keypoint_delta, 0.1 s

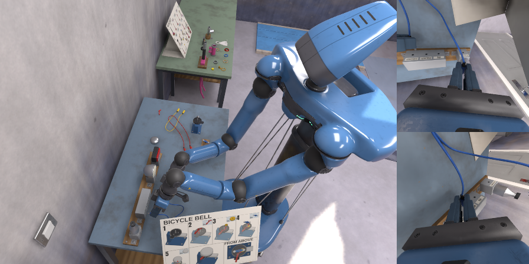R -90 1217 569, -40 67 -62, -9 -71 -70, 10. L -107 1103 450, -38 88 -28, -12 -34 -93, 10. Base. Camera 1281, 6 77 64, 100 -7 0

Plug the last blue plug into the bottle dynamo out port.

R500501497499493492500508507 L500500500501503510499496491 B500500500
